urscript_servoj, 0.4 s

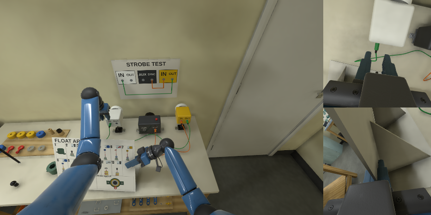R joints -22 14 86 63 -84 -43, 452 148 148, -17 89 -43, 86 -8 -50, 7. L joints 9 45 71 2 -101 -8, 713 308 231, 26 0 -97, 0 -100 0, 27. Torso joints 698. Base. Camera 114 -4 841, 74 -4 -67, -5 -100 0
servoj([-0.3852, 0.2408, 1.4962, 1.0969, -1.4676, -0.7439]) # right
rq_move(235) # right
servoj([0.1575, 0.7826, 1.2440, 0.0358, -1.7708, -0.1453]) # left
rq_move(183) # left
set_torso([0.698])
set_base([0.000, 0.000, 0.0000])

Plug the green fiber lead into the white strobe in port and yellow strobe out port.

servoj([-0.3848, 0.2439, 1.4897, 1.1002, -1.4697, -0.7431]) # right
rq_move(254) # right
servoj([0.1706, 0.7613, 1.5388, 0.0703, -1.8635, -0.1343]) # left
